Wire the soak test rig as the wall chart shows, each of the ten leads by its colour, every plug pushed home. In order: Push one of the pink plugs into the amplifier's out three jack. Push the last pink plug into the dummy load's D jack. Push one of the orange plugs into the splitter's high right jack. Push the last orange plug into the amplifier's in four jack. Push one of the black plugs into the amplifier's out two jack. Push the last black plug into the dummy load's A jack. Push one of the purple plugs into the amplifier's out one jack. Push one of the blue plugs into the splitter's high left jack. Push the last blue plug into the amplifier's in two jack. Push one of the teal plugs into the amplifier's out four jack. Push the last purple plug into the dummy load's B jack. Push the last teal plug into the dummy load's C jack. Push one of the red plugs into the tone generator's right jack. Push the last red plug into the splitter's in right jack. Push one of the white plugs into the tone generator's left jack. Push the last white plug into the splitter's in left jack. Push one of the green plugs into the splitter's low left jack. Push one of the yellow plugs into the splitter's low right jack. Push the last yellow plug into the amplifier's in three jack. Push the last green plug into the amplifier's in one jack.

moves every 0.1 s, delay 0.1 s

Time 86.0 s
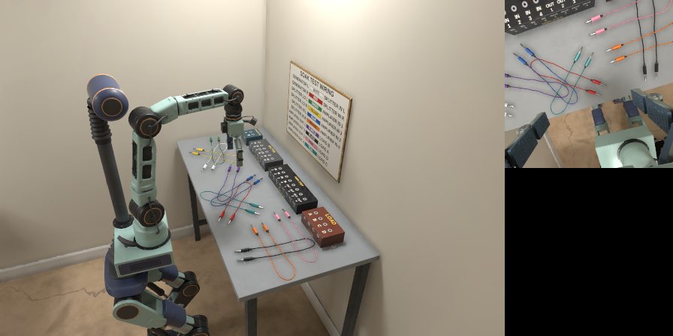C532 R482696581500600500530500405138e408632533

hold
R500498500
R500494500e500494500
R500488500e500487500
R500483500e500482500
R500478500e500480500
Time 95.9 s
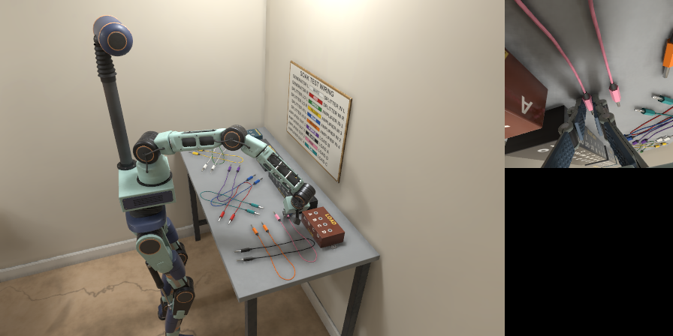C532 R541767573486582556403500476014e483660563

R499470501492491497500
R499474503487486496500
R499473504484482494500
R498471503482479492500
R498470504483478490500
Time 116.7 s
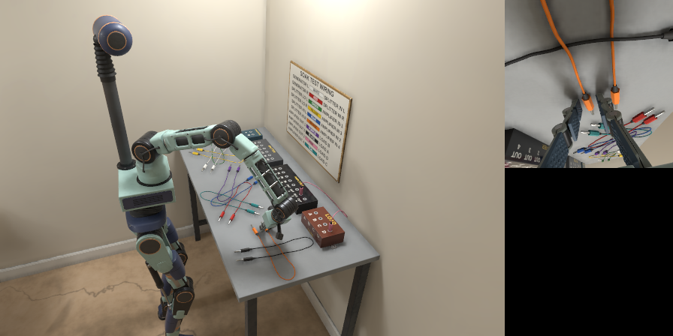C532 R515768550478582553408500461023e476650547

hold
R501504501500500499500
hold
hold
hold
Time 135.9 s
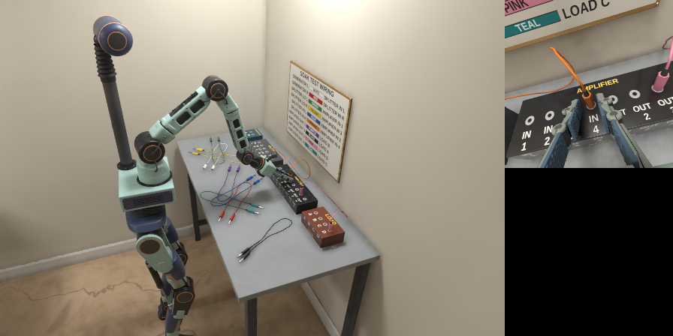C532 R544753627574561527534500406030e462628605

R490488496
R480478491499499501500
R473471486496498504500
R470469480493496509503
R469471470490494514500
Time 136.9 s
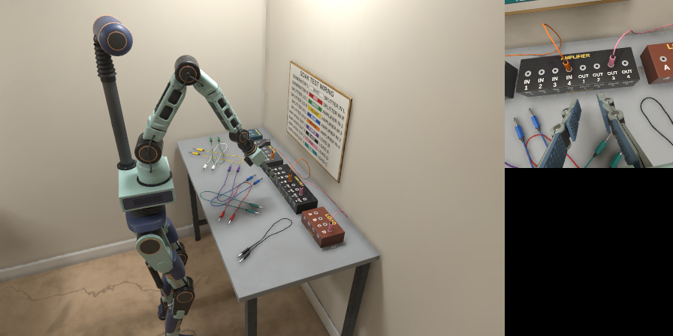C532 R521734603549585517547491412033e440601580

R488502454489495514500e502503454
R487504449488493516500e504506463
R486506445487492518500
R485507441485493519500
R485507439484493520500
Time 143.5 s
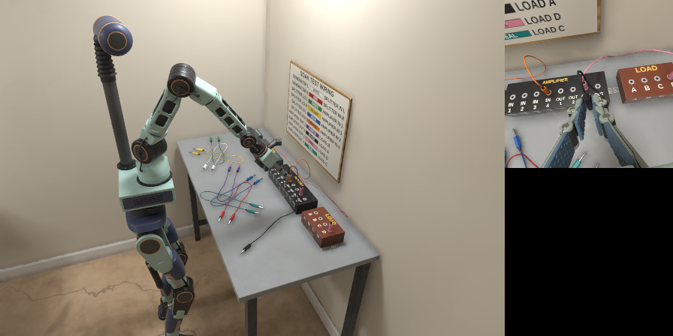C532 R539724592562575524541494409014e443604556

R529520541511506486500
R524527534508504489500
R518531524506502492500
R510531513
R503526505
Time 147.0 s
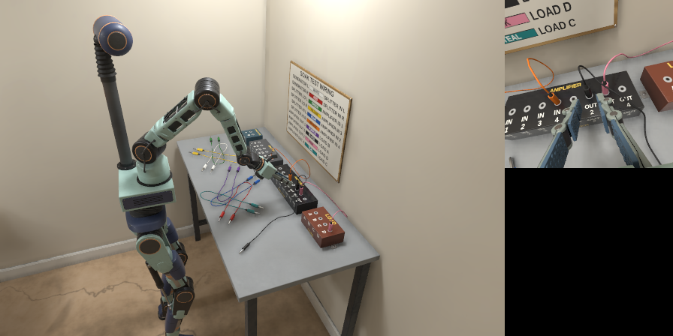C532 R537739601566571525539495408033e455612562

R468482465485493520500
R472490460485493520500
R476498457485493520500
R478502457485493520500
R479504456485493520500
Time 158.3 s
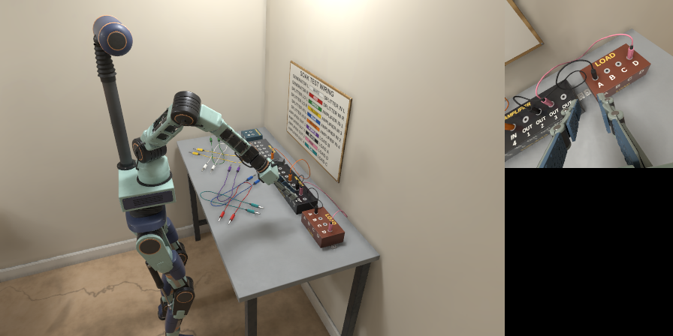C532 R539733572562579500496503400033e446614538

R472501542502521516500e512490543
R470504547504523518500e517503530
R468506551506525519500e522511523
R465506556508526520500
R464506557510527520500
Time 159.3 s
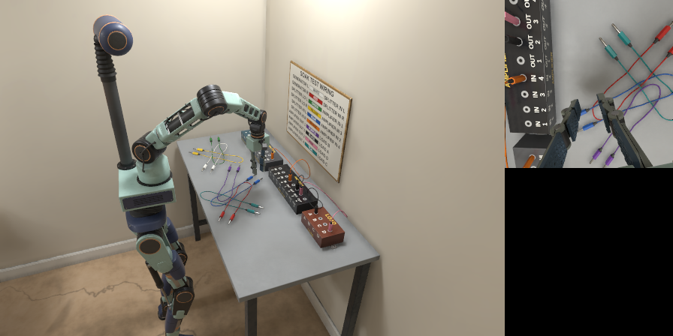C532 R503737627497600507414501450033e465623558

R463507555521529509500
R463507553522528507500
R463510551522528505500
R466514546521526502500
R471519537518521501500
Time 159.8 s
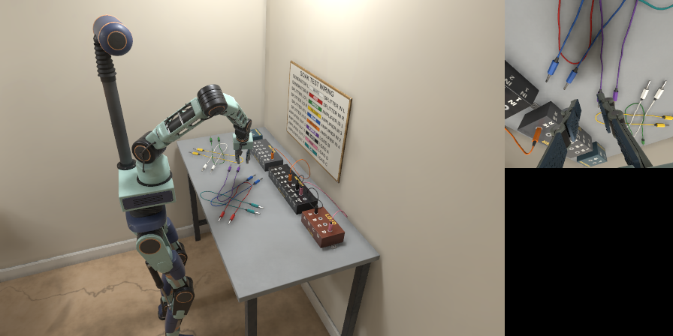C532 R486742653499591542400501497033e464622559

R478523527514516500500
R489525515509510500500e495497551
R496523506504505499500e503507530
R499515500e504507515
Re500501506
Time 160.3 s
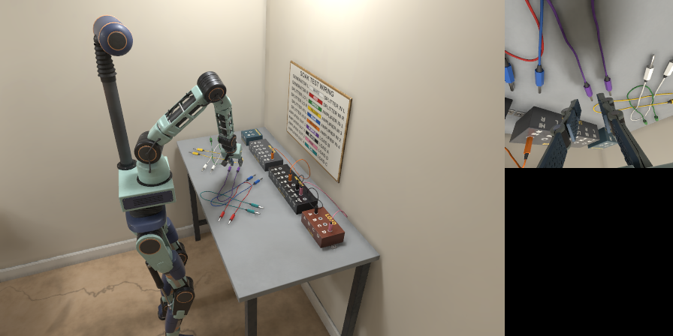C532 R478755663511582557402500518033e462619584

hold
hold
R501507510
R502515520e503511529
R501523521e504515533
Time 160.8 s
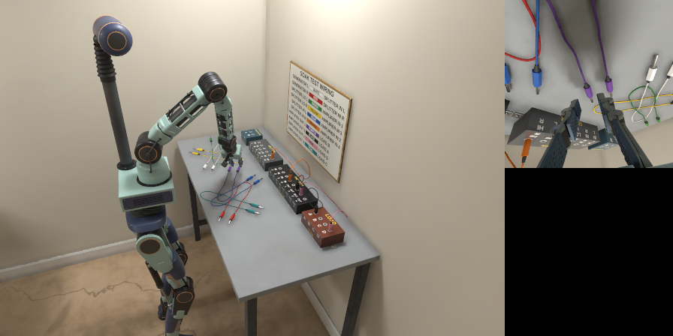C532 R479758667511582556402500518033e463621590

R501525515e506518528
R501522507e506517520
R501517503e505512514
R500509501e502507507
Re500502503
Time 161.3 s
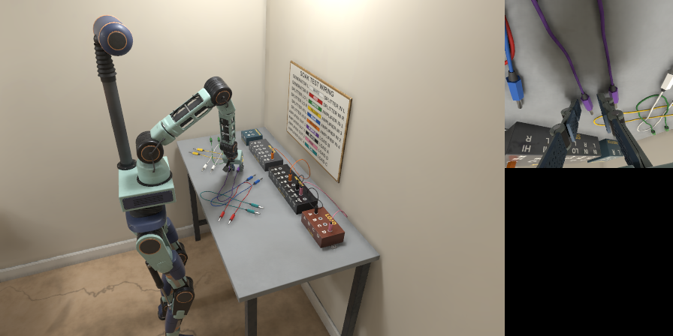C532 R479768671511582556402500518033e466629599

R500503500500500500467
hold
hold
hold
hold
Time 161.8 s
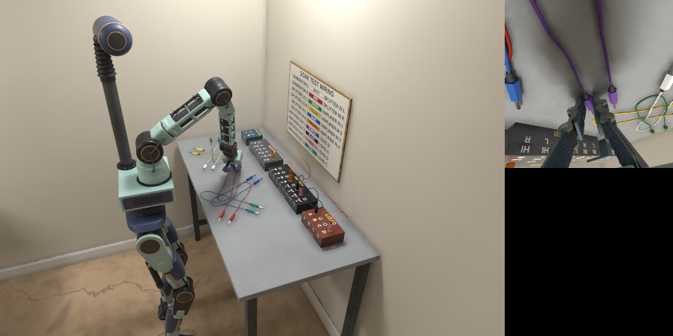C532 R479768671510582557402500518014e466629599

hold
hold
hold
R501485499
R502465498
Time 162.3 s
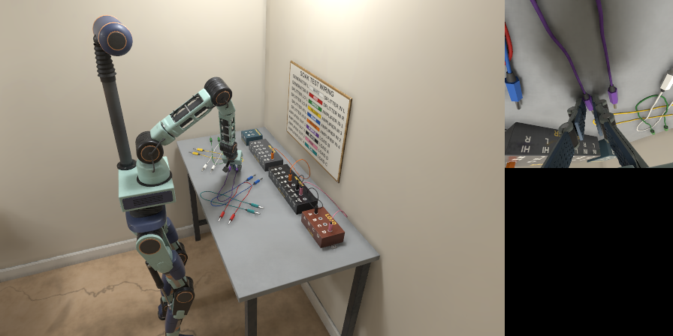C532 R479766671511582557402500518014e465627598

R500447493
R500440487
R501443481
R502449478
R503453476
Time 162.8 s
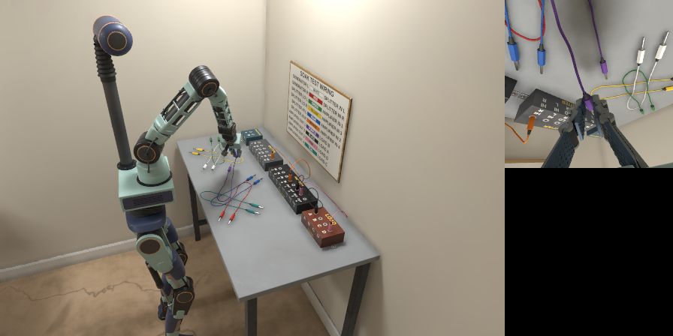C532 R479736664511582556402501519014e454610572

R504454474
R504454472500500501500
R503453470496497500500
R503450468491493498500e479503455
R504447467486490497500e478497472
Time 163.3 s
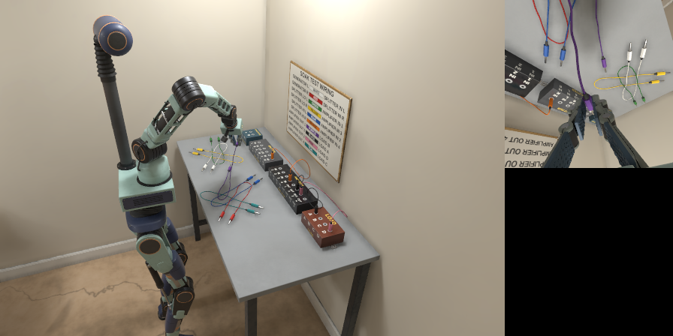C532 R481710648510586551401504514014e443610540

R504443465481487496500e479493487
R503440465479486495500e482490499
R502438467478486495500e485487508
R501435471478485495500e487485518
R501434476478485496500e489483527
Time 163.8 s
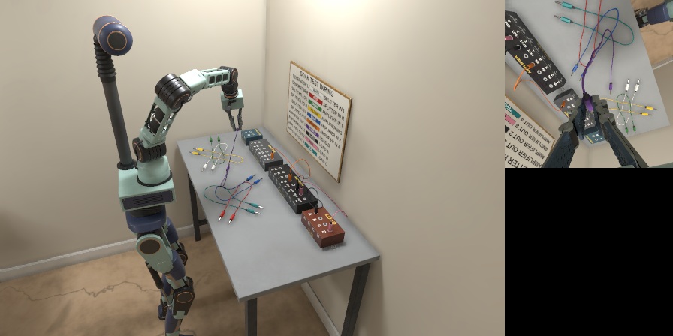C532 R482677630510598519402513486014e433604540

R500432482477486495500
R499432488477486495500
R499431493478486495500
R499431497478486494500
R498444499482489495500
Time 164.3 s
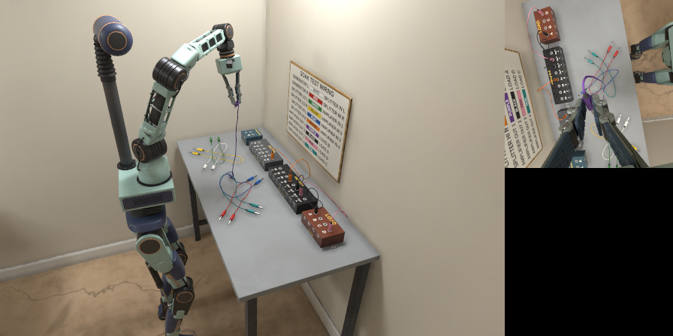C532 R482640623519597483411509456014e429596561

R498463500488493497500e492494530
R500474498491495498500e492496522
R501476499492495498500e492497520
R500476500492495498500e484495523
R499477500493495497500e476493525
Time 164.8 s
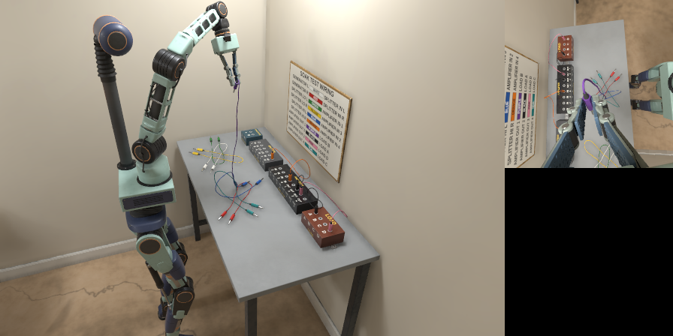C532 R482624623525592468417503445014e424593575

R499481498495496498500e477494518
R501485495497498498500e484496511
R503488494498499499500e488497509
R502489494498499499500e489499509
R501489495498499499500e490499509
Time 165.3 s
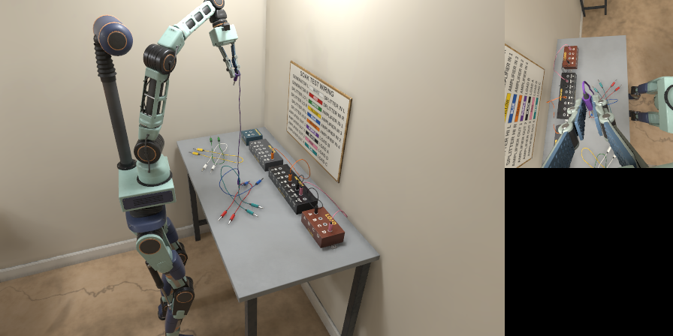C532 R482615621528589464419502441014e415591583

R501489494498499499500e490499509
R502489494498499499500e491499509
R502489494498499500500e492500510
R502489494498499500500e492500510
R503490494498499499500e492500511
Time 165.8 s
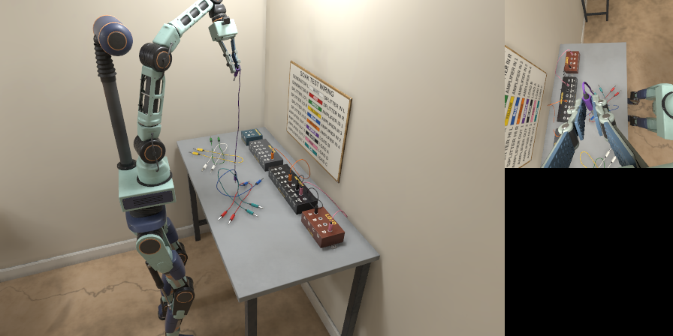C532 R483610618529588462421500439014e411591587

R503489491e492501509
R508485472499500499500e493499498
R515482449
R519490435
R520502433
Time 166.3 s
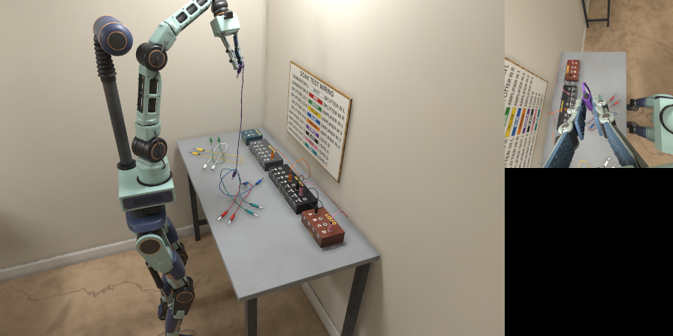C532 R488603602531587461421500439014e407591587

R519508435
R519510435
R520511434
R520511433499500499500
R520511435
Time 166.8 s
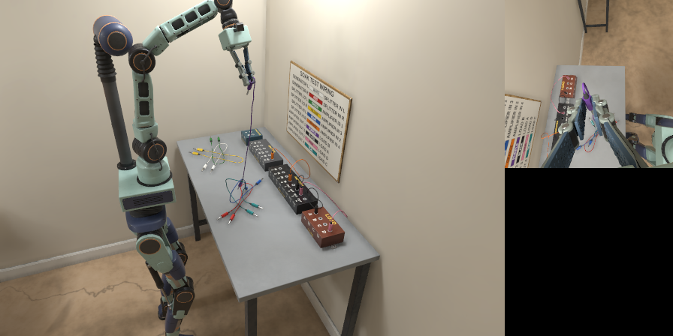C532 R499608562530587461421500439014e401589574

R520511434
R521514436
R523518439
R523527454
R524536473e512502499
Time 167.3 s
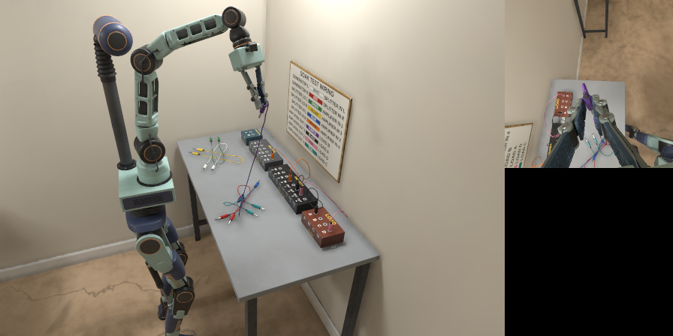C532 R509616531530587462421500439014e407589574

R523543491e509501497
R522550511e505500499
R521556530
R518556542
R516554545500497499500
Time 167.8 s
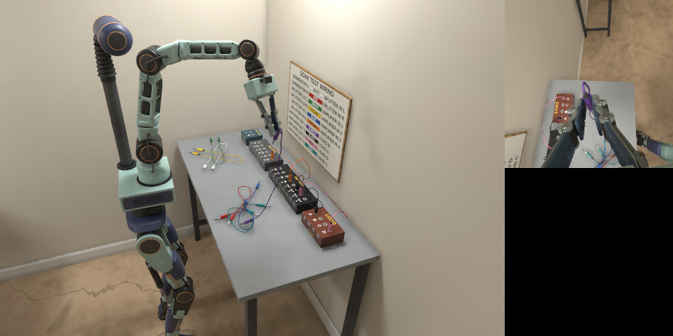C532 R520642534531587460421500439014e412590574

R514554544500493498500
R514555544499487496500
R513555543499481493500
R513555543499477492500
R512554542499476491500
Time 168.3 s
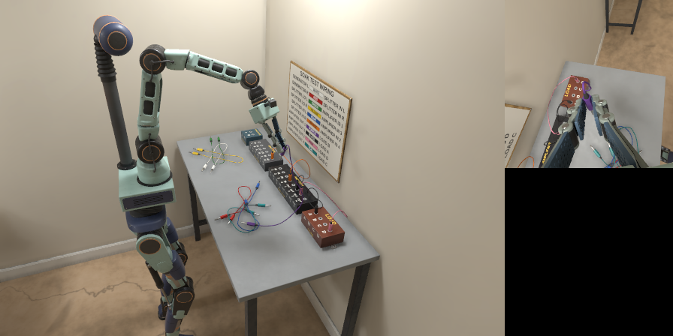C532 R529675560548582468440504420014e412590577

R513555542499475491500
R513552540499476492500
R512547536499479493500e522508522
R508537530499484495500e519509532
R504527524500488497500
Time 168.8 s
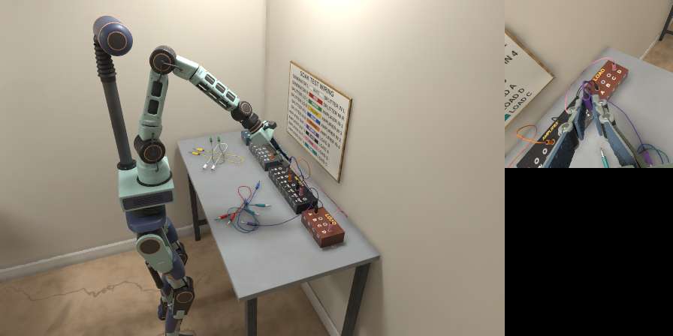C532 R536701579568573489476507403014e421593587

R503520518500491498500e510514546
R504517516499492497500e509517545
R506516515499492496500e511519542
R508520520499489496500e515525544
R511531534498483494500e523539553
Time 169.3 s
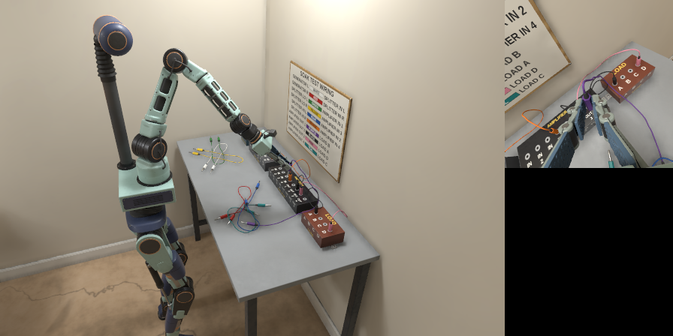C532 R539711589572569501494507400014e427603611

R515538547498479492500e528550556
R516538553498477491500
R514536551499479492500
R509535539500485494500
R506535527500491497500
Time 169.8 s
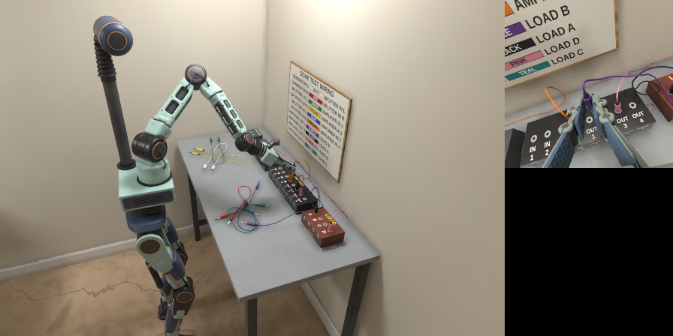C532 R547731614576559526531502405014e441630634

R503531514500496499500
R501523504
R500512501
hold
hold
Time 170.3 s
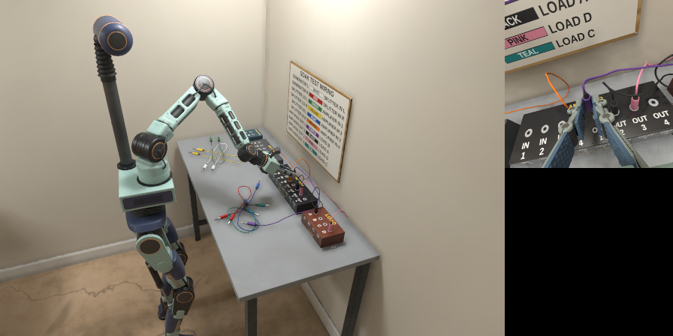C532 R548741617576559529534502406014e445639638

hold
R500503499
R500506498499500500500
R501508498
R500509499
R499512500
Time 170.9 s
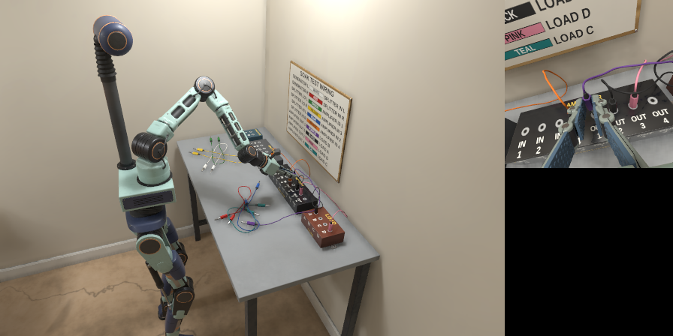C532 R548743617576559528535501406014e446641638

R499515500
R500515501
R500518501
R500518501
R499521501
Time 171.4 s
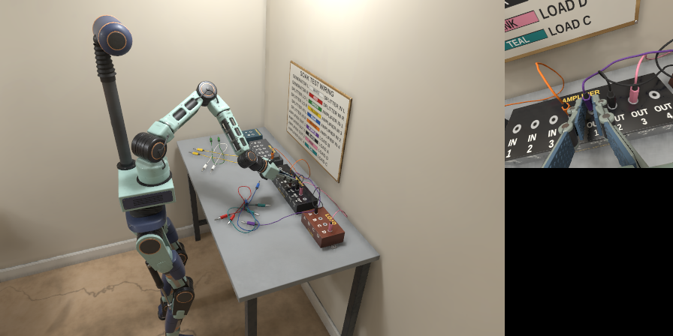C532 R548749616577557528534501406014e448647640

R499518501
R499515501
hold
hold
hold
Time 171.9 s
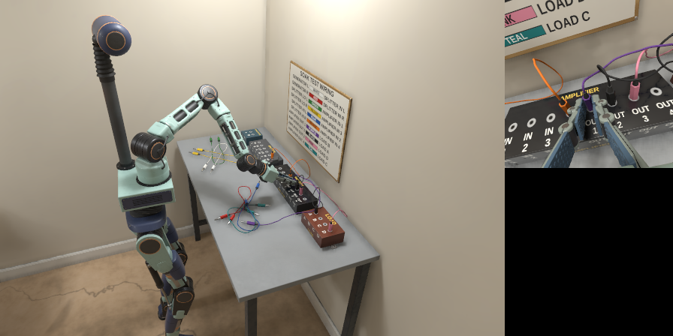C532 R548752616578556529534501406014e449651641

R500508501e502495496
R500502501498500504516e500489495
R500501501499500503500
hold
hold
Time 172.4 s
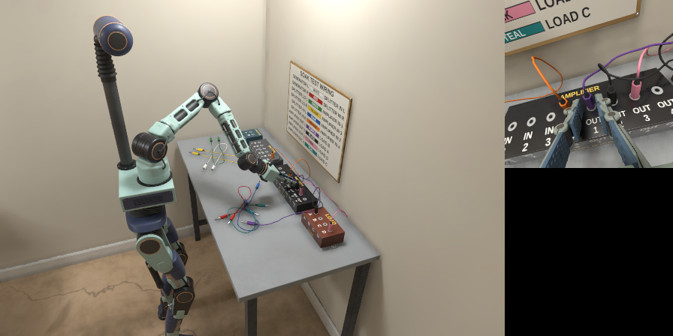C532 R548752617576559528534501406030e449649640

R498497499
R490489496
R482481493500500501500
R479479493502504505500
R480481493505508510503
